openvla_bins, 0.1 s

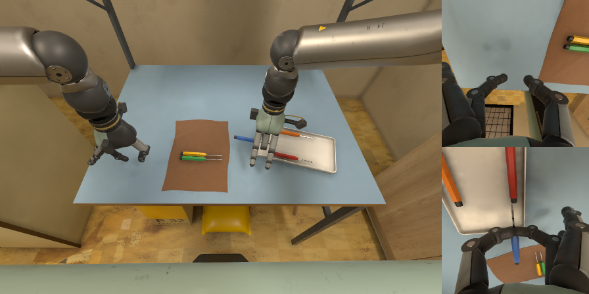R 139 -11 650, -1 63 77, -25 75 -62, 0, tips 0 -9 128, 23 83 143, 0 5 130, -23 87 141. L -253 31 570, 0 57 82, 100 1 -1, 28, tips 0 24 145, 23 -103 129, 0 -22 147, -23 -103 129. Base. Camera 576, 0 -57 -82

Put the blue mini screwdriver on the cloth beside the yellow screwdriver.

110 129 128 127 124 121 0 128 128 128 128 128 128 128 128 128 128 128 128 128 128 128 128 128 128 58 128 128 128 128 128 128 128 128 128 128 128 128 128 128 128
